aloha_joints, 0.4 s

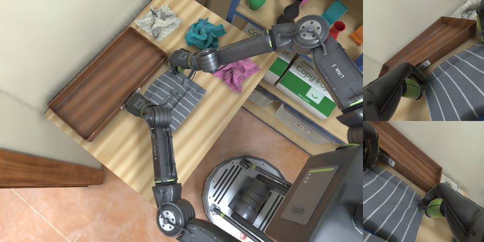R joints 93 31 -118 77 -123 39 -108, 649 -175 16, 7 6 -100, 100 0 7, 0, tips 15 42 125, 22 49 125, 5 48 126, -13 47 122, -28 49 109. L joints 65 9 -67 62 30 -63 51, 664 20 13, 8 -5 -100, -100 5 -8, 0, tips 15 -45 121, 21 -56 124, 4 -57 123, -13 -55 122, -28 -56 110. Torso joints 380. Base. Camera 375 176 933, 14 -21 -97, -81 -59 1
[1.133, 0.159, -1.166, 1.078, 0.530, -1.091, 0.882, 0.00, 0.015, -0.045, 0.121, 0.021, -0.056, 0.124, 0.004, -0.057, 0.123, -0.013, -0.055, 0.122, -0.028, -0.056, 0.110, 1.626, 0.544, -2.061, 1.345, -2.146, 0.674, -1.892, 0.00, 0.015, 0.042, 0.125, 0.022, 0.049, 0.125, 0.005, 0.048, 0.126, -0.013, 0.047, 0.122, -0.028, 0.049, 0.109, 0.380, 0.000, 0.000, 0.000]

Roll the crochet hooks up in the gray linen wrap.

[1.136, 0.159, -1.165, 1.078, 0.533, -1.095, 0.879, 0.00, 0.016, -0.048, 0.120, 0.020, -0.052, 0.123, 0.004, -0.057, 0.124, -0.013, -0.055, 0.122, -0.028, -0.057, 0.110, 1.623, 0.543, -2.062, 1.342, -2.143, 0.673, -1.894, 0.00, 0.016, 0.059, 0.119, 0.020, 0.040, 0.121, 0.005, 0.042, 0.123, -0.013, 0.047, 0.122, -0.027, 0.049, 0.109, 0.380, 0.000, 0.000, 0.000]
